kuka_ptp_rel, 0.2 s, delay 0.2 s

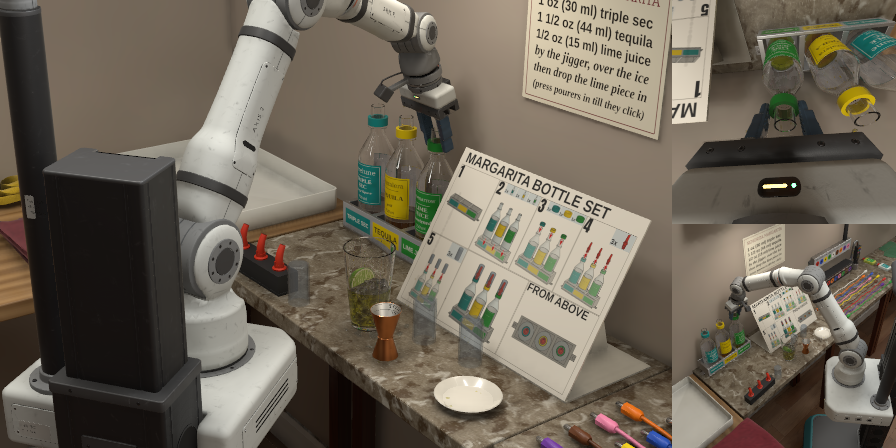R joints 18 28 86 -7 49 24, 663 -213 248, 24 -18 -95, 60 80 0, 40. Torso joints 497. Base. Camera -1195 -640 865, 88 30 -38, 32 -95 0

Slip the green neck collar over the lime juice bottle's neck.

PTP_REL {A1 -0.03, A2 -0.02, A3 0.04, A4 -0.11, A5 -0.04, A6 0.08}
GRIP(51.9)
